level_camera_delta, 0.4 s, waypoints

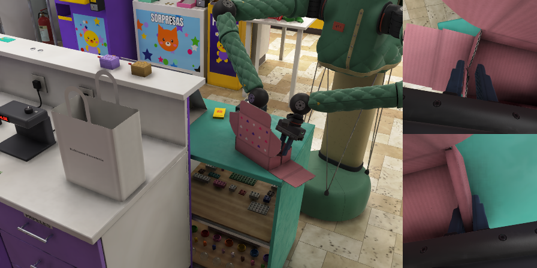R 205 977 1512, -19 97 -15, -61 0 79, 9. L 329 920 1348, -30 93 -23, -61 -1 79, 20. Base. Camera 996, 0 53 85, 100 0 0

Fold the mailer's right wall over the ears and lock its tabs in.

R501500500500499500497 L546482445511502498481
